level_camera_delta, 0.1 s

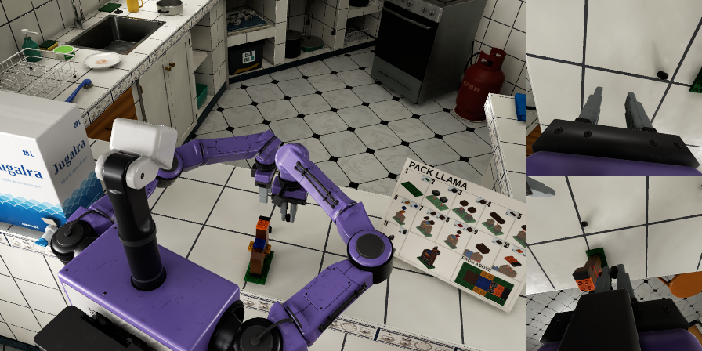R 87 906 895, 0 100 0, 97 0 -25, 14. L 23 1012 1099, 0 100 1, -27 1 -96, 42. Base. Camera 1084, 1 65 76, 100 -2 0

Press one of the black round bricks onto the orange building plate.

R447471489500498500486 B500500500
